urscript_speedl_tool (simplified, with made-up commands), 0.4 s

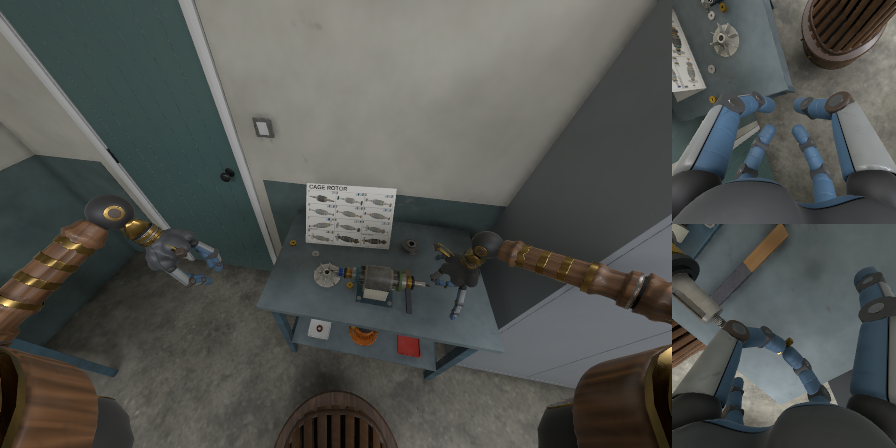R 429 805 439, -7 99 8, 100 8 -6, 2, tips 0 -10 162, 122 0 174, 0 11 162, -122 0 174. L -400 610 377, 42 91 0, 25 -12 -96, 43, tips 0 31 179, 31 0 179, 0 -31 179, -32 0 179. Base. Head 0 46. Camera 896, 0 72 69, 100 0 0

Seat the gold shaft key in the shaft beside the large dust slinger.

right: speedl(in_tool([0.013, -0.032, -0.052, 0.14, 0.11, -0.67]), a=5)
right: rq_move(255)
right: set_thumb([0.000, 0.000, 0.000])
right: set_index([0.000, 0.000, 0.000])
right: set_middle([0.000, 0.000, 0.000])
right: set_ring([0.000, 0.000, 0.000])
left: speedl(in_tool([0.000, 0.000, 0.000, 0.00, 0.00, 0.00]), a=5)
left: rq_move(198)
left: set_thumb([0.000, 0.000, 0.000])
left: set_index([0.000, 0.000, 0.000])
left: set_middle([0.000, 0.000, 0.000])
left: set_ring([0.000, 0.000, 0.000])
set_base([0.000, 0.000, 0.000])
set_head([0.00, 0.00])
